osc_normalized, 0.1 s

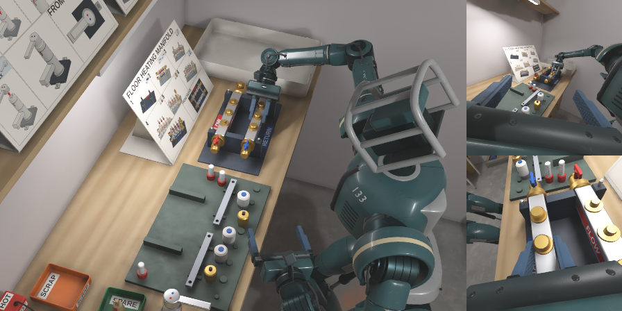R 360 -470 880, 17 73 -66, 97 -23 0, 34. L 322 160 1113, 23 -97 -7, -97 -22 -12, 110. Base. Camera 431 953 2241, 0 -68 -74, -100 -5 4

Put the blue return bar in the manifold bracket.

[0.004, -0.001, -0.016, 0.000, 0.000, 0.000, 1.00, 0.000, 0.000, 0.000, 0.000, 0.000, 0.000, -1.00, 0.000, 0.000, 0.000]
